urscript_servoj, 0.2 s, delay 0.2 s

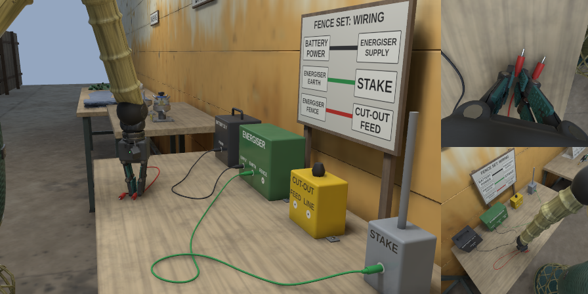R joints 146 -8 25 127 -22 -21 161, 535 2 841, 1 0 -100, -91 41 -1, 12. Torso joints 553. Base. Camera 337 -1139 1235, 37 90 -23, 93 -38 0
servoj([2.5544, -0.1460, 0.4387, 2.2092, -0.3832, -0.3614, 2.8015])
rq_move(228)
set_torso([0.553])
set_base([0.000, 0.000, 0.0000])

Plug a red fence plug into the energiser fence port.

servoj([2.5841, -0.1416, 0.4436, 2.2131, -0.3474, -0.3848, 2.7656])
rq_move(240)
set_base([0.000, 0.000, -0.0001])
